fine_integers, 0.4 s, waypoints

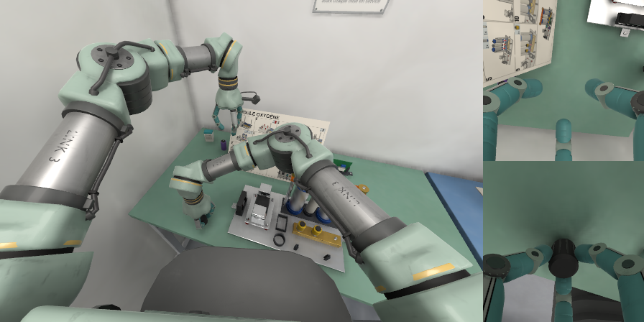R 367 166 905, 0 0 -100, -38 -92 0, 26, tips 0 -22 147, 19 11 148, -18 10 148. L 624 74 1139, 0 0 -100, -92 -39 0, 50, tips 0 33 147, 28 -17 147, -29 -16 147. Base. Camera 108 5 1489, 70 4 -72, 5 -100 0
36695,16596,90524,-30773,6106,-50,2642,0,-2154,14718,1876,1094,14753,-1758,1030,14795,62395,7414,113932,26222,-17294,-45,5005,0,3335,14657,2843,-1656,14680,-2850,-1630,14651,0,0,0

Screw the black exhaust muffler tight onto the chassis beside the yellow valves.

36736,16453,92105,-30744,6379,-32,910,0,-708,13993,7,45,13609,184,-99,13550,62425,7440,113907,26221,-17296,-31,5056,0,3345,14655,2897,-1687,14674,-2864,-1633,14645,-3,18,4
